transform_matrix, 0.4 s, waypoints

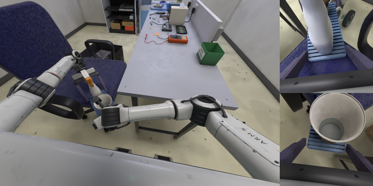R 334 218 578, 33 36 -87, 74 -67 0, 128. L 467 362 578, -40 -43 -81, -73 68 0, 120. Camera 143 12 1093, 59 10 -80, 16 -99 0
right matrix: 0.587 0.739 0.330 0.334 0.644 -0.674 0.363 0.218 0.491 0.000 -0.871 0.578; gripper: 0.128
left matrix: -0.548 -0.735 -0.400 0.467 -0.594 0.678 -0.432 0.362 0.589 0.001 -0.808 0.578; gripper: 0.120

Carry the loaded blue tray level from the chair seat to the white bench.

right matrix: 0.591 0.735 0.332 0.334 0.641 -0.678 0.361 0.217 0.491 0.000 -0.871 0.578; gripper: 0.103
left matrix: -0.544 -0.735 -0.405 0.466 -0.595 0.678 -0.431 0.362 0.592 0.006 -0.806 0.579; gripper: 0.103
